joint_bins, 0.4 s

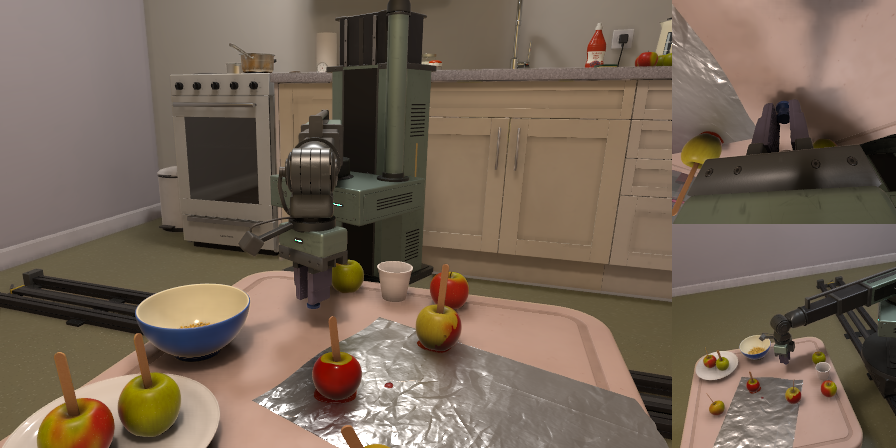R joints -44 136 136 0 -90 44, 535 464 56, 0 0 -100, 0 -100 0, 16. Torso joints 219. Base. Camera 996 957 337, -70 -67 -25, -70 72 0

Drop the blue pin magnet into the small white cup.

128 128 128 128 128 128 34 150 128 128 128
